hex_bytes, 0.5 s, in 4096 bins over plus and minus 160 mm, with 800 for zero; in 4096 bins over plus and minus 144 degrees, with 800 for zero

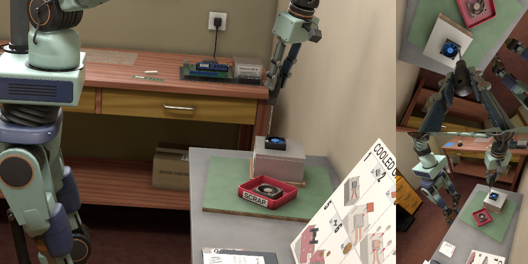R 239 426 1639, -16 97 19, -75 0 -67, 30. Base. Camera 708, 3 34 94, 100 -8 0

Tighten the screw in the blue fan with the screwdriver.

7F47CE8317637F957DFFF800800800
